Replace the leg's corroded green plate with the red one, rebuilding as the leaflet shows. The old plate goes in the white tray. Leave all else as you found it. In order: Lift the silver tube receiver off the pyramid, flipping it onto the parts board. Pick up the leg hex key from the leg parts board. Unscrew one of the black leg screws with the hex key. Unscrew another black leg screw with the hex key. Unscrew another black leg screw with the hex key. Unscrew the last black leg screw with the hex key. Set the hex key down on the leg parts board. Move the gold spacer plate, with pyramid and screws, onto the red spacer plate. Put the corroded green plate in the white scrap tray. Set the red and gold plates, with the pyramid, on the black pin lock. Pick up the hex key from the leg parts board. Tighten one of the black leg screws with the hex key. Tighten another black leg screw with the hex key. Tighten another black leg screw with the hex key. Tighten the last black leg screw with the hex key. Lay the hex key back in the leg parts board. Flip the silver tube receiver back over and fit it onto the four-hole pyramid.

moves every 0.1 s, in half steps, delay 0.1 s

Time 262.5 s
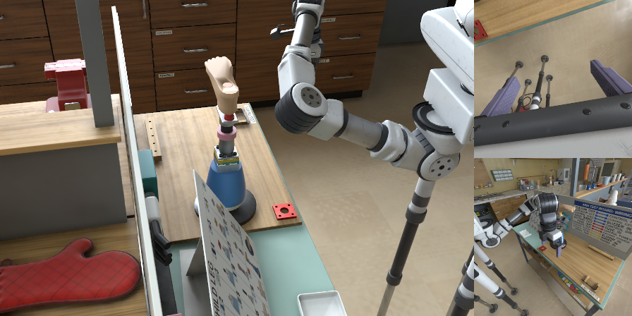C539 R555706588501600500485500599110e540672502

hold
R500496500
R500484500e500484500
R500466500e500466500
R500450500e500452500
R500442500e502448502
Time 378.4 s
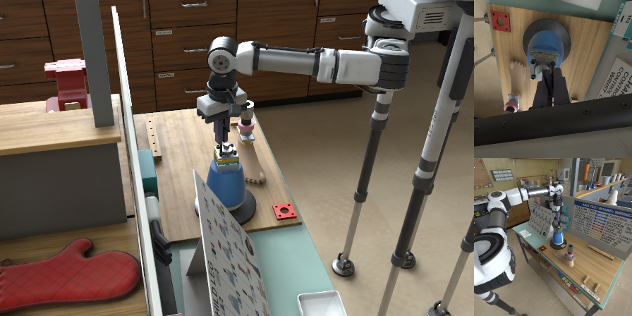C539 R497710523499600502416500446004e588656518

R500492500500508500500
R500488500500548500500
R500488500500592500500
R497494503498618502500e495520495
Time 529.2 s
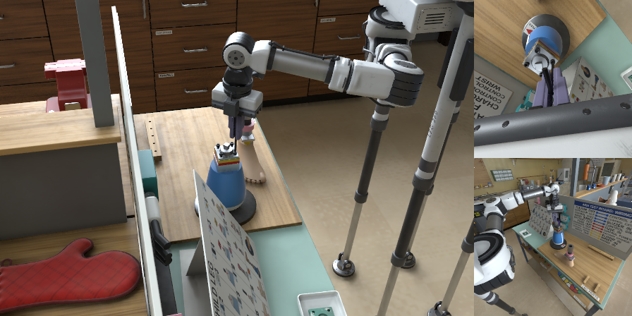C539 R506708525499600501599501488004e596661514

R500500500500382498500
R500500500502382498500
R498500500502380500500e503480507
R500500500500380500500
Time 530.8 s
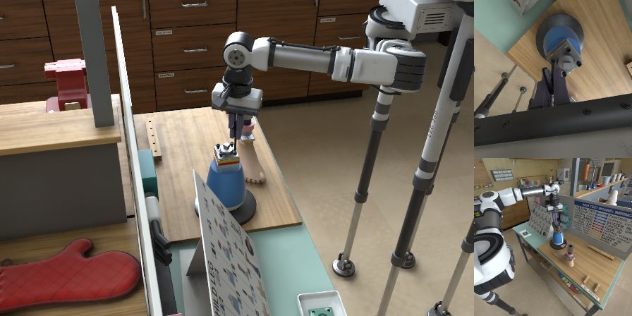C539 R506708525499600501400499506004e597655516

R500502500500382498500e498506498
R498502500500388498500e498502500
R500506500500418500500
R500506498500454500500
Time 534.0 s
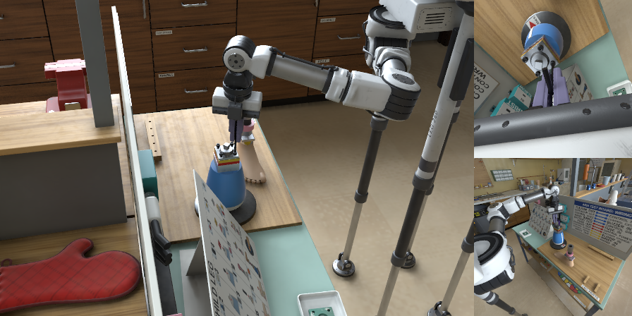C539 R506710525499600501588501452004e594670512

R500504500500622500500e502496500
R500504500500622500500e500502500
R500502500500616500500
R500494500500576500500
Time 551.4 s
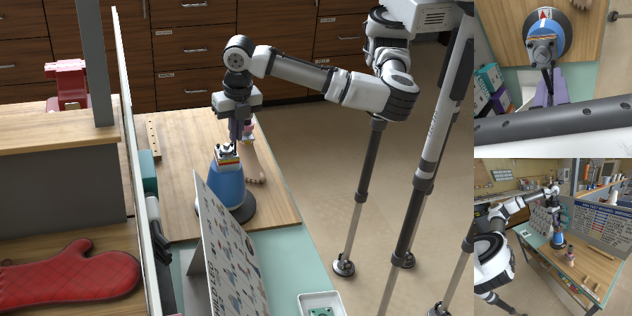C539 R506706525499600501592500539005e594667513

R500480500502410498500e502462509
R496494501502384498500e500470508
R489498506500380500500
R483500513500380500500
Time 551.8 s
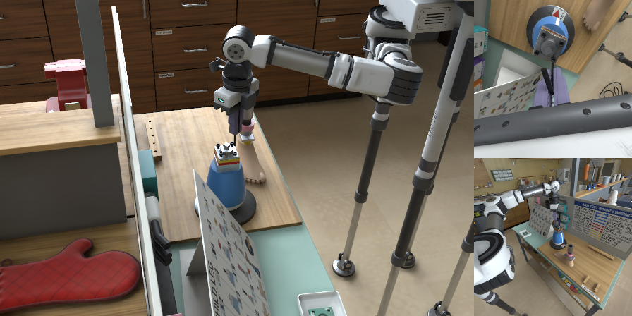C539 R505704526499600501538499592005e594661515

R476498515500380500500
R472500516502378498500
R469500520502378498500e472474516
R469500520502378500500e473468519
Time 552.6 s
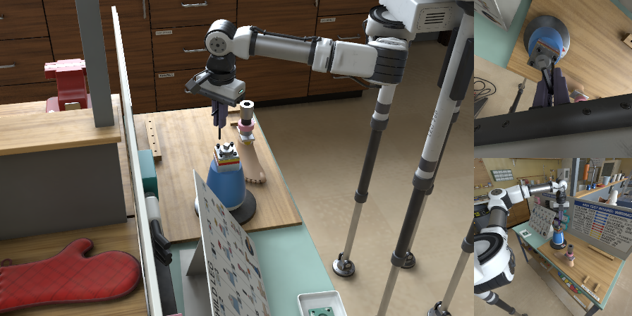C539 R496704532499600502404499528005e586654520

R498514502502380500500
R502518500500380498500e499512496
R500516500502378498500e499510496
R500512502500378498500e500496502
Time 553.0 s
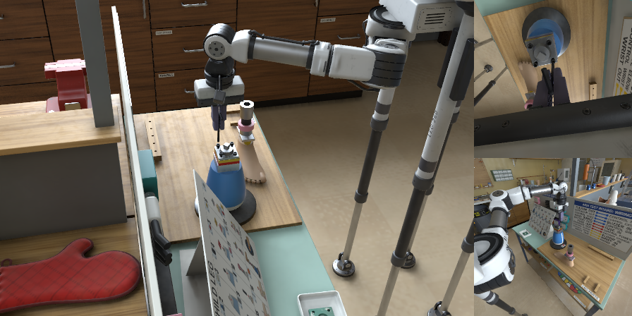C539 R496707532500600502410500457005e585656519

R500506498500386500500e503480507
R500500500500426500500
R500500500500468500500
R500500500
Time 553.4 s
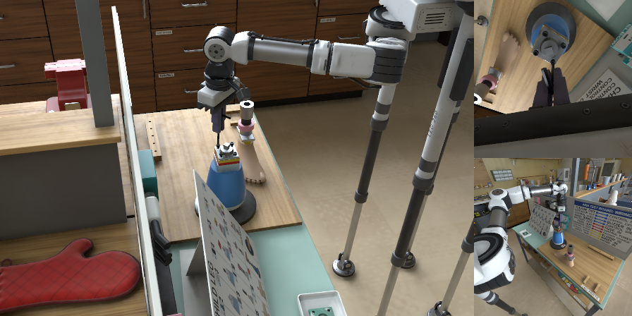C539 R496708532500600501445501416005e585653520

hold
hold
R500506500
R500512500
hold
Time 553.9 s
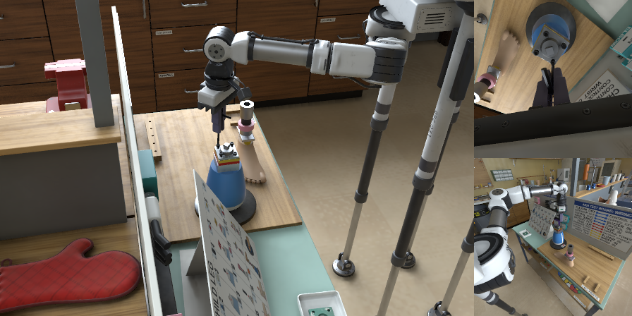C539 R496709532500600501445501416005e586654520

R500508500
hold
hold
R500508500500548500500
R500508500500596500500e498524491
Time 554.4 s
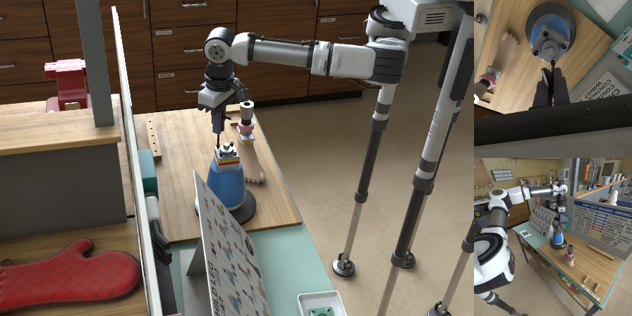C539 R496709532499600501438500422005e586654519

R500508500500622500500e496528491
R500508500500626500500e496528491
R500508500500628500500e496530491
R500508500500628500500e493530492
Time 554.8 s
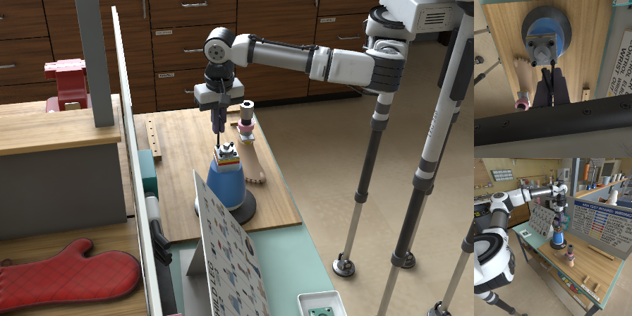C539 R496709532499600501400499496005e585659518

R500508500500626500500e497528493
R500508500500626500500e493528494
R500508500500628500500e495526495
R500508500498628500500e495526495
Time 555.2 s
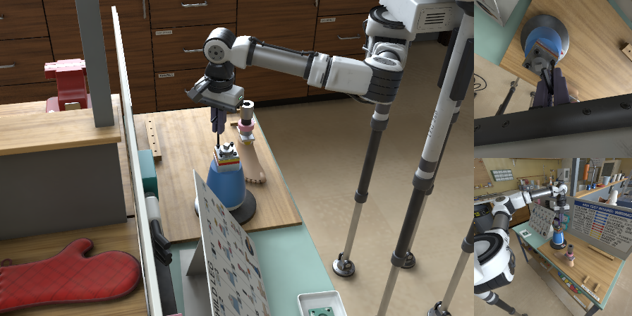C539 R496709532499600502432498573005e584664517

R500508502498626502500e497524495
R500508502500626500500e495522497
R500508500500628500500e495522497
R500508500500628500500e495522497
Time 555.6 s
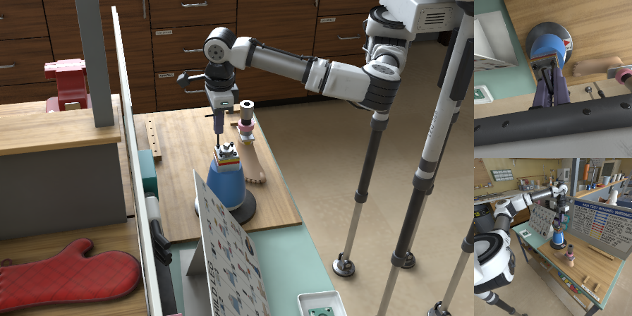C539 R496709532499600501500499600005e583668516

R500508500500628500500e497520497
R500508500500628500500e498516498
R500508500500628500500e504492501
R500508500500626502500e504488501
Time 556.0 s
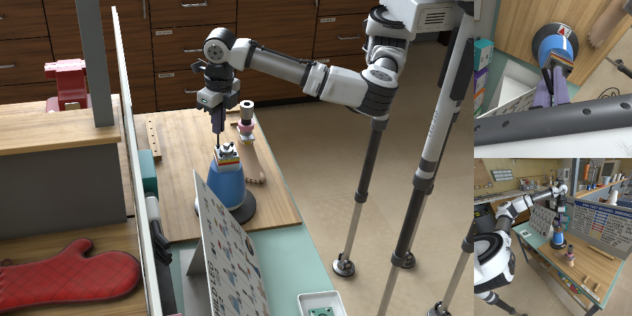C539 R496709532499600501577499564004e583670516

R500508500500626502500e502502498
R500508500500628500500e498516498
R500508500498628500500e498518498
R500508500500628500500e502496500
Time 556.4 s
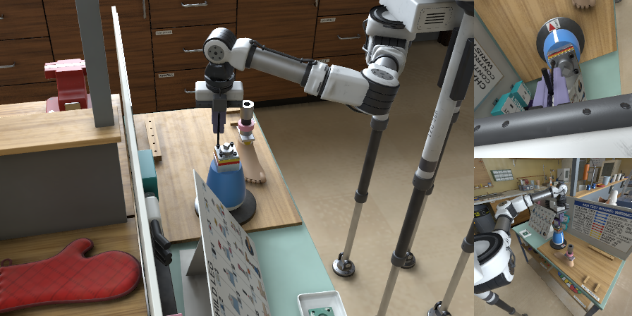C539 R496709532499600502599501483004e583670516

R500508500500626502500e502490500
R500508500500626500500e504500499
R500508500498628500500e500512498
R500508500500620500500e498516498
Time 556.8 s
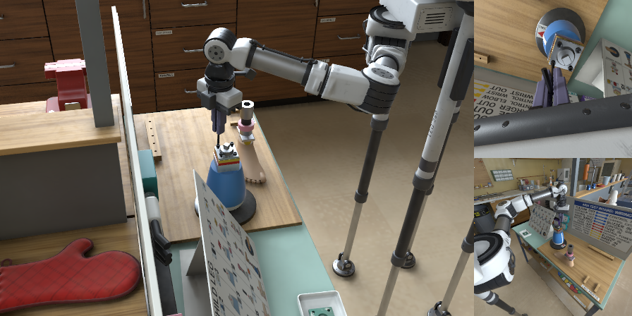C539 R496709532499600501551501414004e583669516

R500500500500580500500
R500490500500526500500
R500490500500462500500
R500492500500412500500e502486502
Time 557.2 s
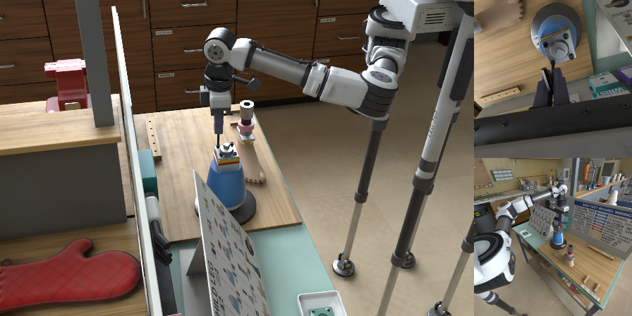C539 R496708532499600501518501402004e583670516

R500498500502386498500e503482503
R500500500502382498500
R500500500500382498500e503482503
R500500502500380498500
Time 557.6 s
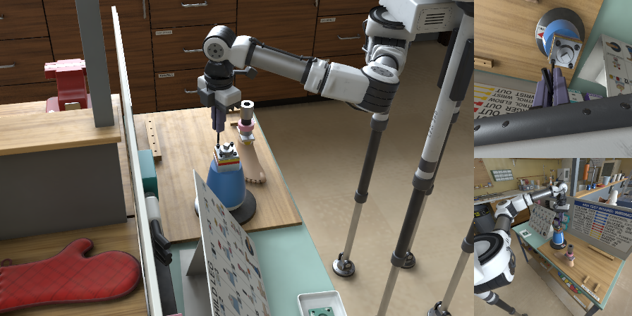C539 R496707532499600502577502436004e583667516

R500498500500380500500e505478503
R500500500500380500500
R500500500500380500500e503476505
R500500500502380498500
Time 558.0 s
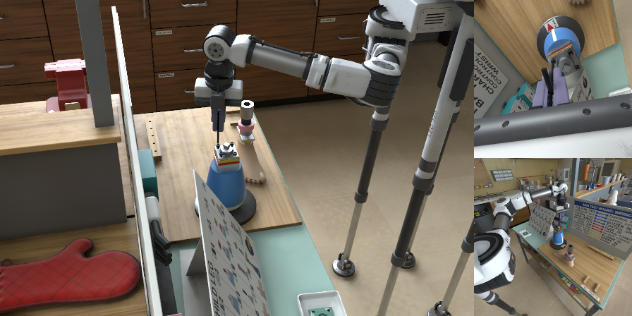C539 R496707532499600501599500513004e584663517

R500500500502380498500
R500500500502380498500
R500500500500380498500e503482505
R500500500500380500500
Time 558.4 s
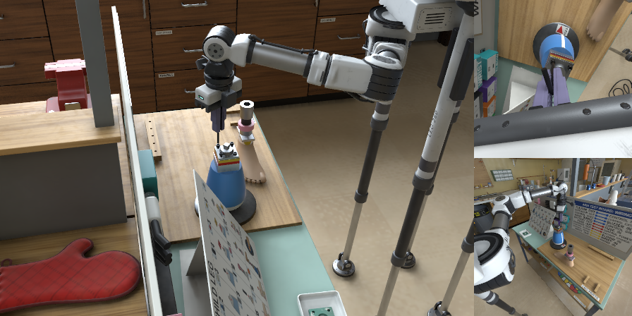C539 R496707532500600502557499582004e584660518

R500500500500380500500e505472507
R500500500500380498500
R498498498500380498500
R500500500502382500500e500498500
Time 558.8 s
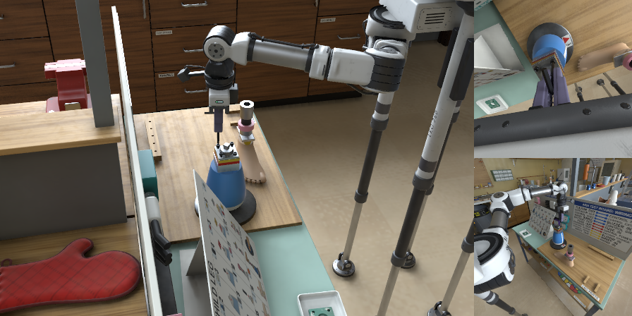C539 R496707532500600501478499598004e585656519

R500500500502382500500
R500500500502380500500
R500500500500380498500
R500500500500380498500e500508498
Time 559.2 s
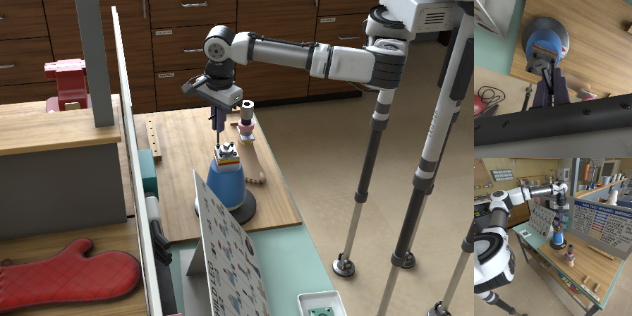C539 R495707532499600501409499541004e585654519

R500500500502380498500
R500500498502380500500
R500500498500380500500e502502498
R502502500500386498500
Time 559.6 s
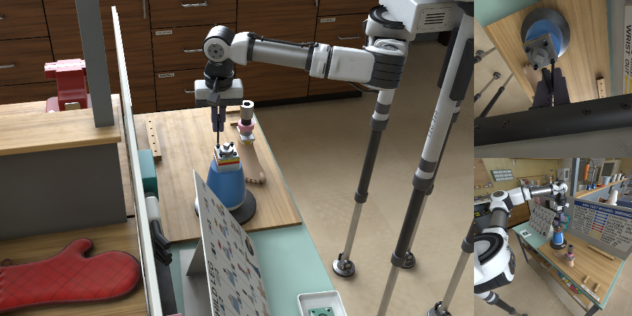C539 R495707532499600502404500470004e586655519

R500506502500418498500
R500506500500456500500
R500510500500484500500
R500512498500494500500
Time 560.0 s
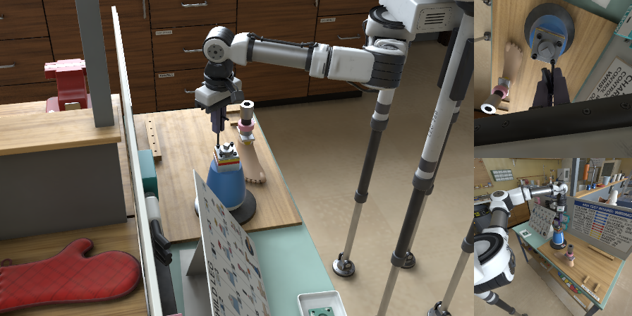C539 R496708532499600501430501429004e585656519

hold
R500508500
hold
hold
R500508500500548500500
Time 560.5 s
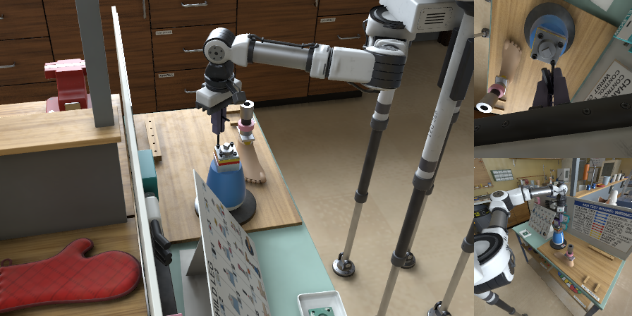C539 R496709532499600501431500428004e585656519

R500508500500594500500e497522493
R500508500500620500500e500526492
R500508500500622500500e495526493
R500508500500624500500e495528493
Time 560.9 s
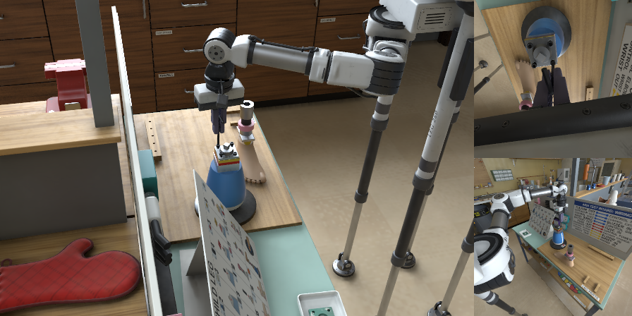C539 R496709532499600501401499490004e585660517

R500508500500624500500e493526494
R500508500500624500500e495526495
R500508500500624500500e495524495
R500508500500624500500e495526495
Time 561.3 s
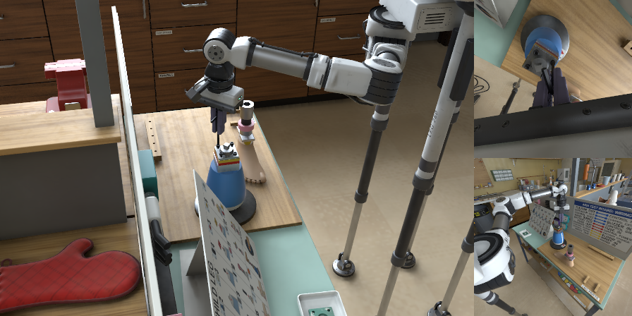C539 R496709532499600502434498575004e584664517

R500508502500624502500e497522495
R500508502500624502500e499522496
R500508502500624502500e495522497
R500508500498624500500e497520497
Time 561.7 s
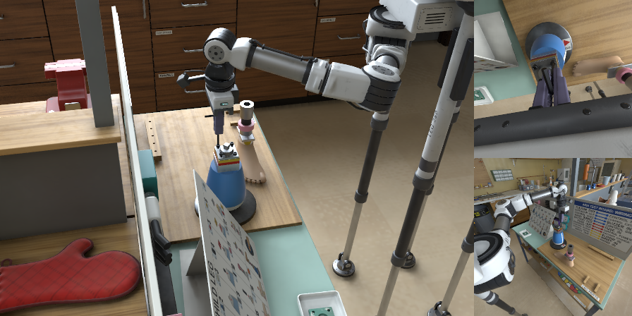C539 R496709532499600501511499599004e583668516

R500508500498624500500e497520497
R500508500500624500500e498516498
R500508500500624500500e500500500
R500508500500624500500e504490501
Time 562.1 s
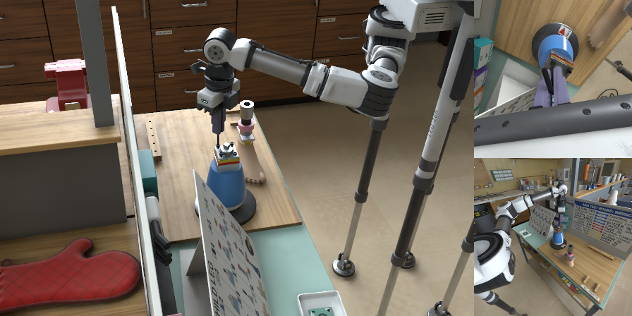C539 R496709532499600501575500566004e583670516

R500508500500624500500e502496500
R500508500500624500500e500510498
R500508500500624502500e497518497
R500508500500624502500e498512498
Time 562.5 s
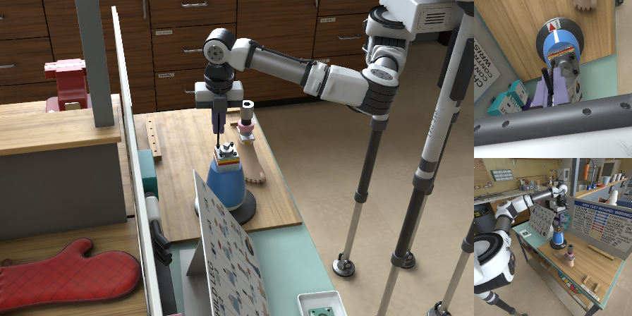C539 R496709532499600502599501488004e583670516

R500508500500624502500e502492500
R500508500498622500500e504492501
R500508500498622500500e500502500
R500508500500624500500e498516498
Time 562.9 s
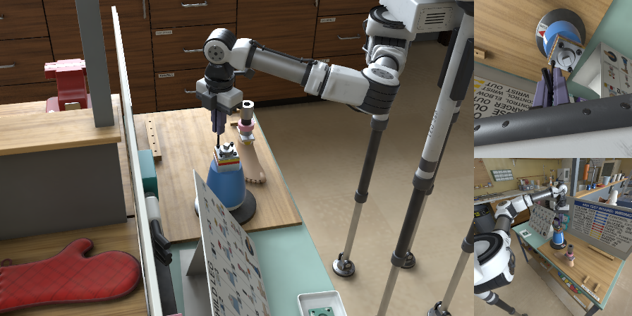C539 R496709532499600501558501419004e583669516

R500508500500618500500e498516498
R500500500500578500500
R500492500500526500500
R500490500500462500500
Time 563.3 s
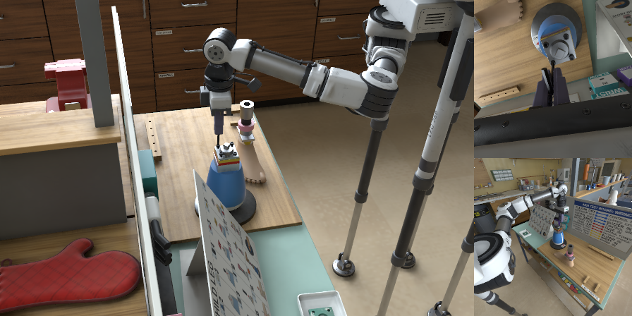C539 R496708532499600501511502401004e583671516

R500492500500414500500e502484502
R500496500500386498500e503482503
R500500500502380498500
R500500500502380500500e504486501
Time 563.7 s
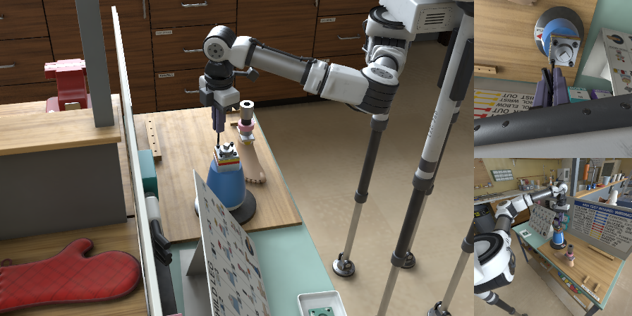C539 R496708532500600502577501436004e583668516

R500500500500382500500e505476503
R500498500500380498500
R500500502502380498500e501480504
R500500500502380500500
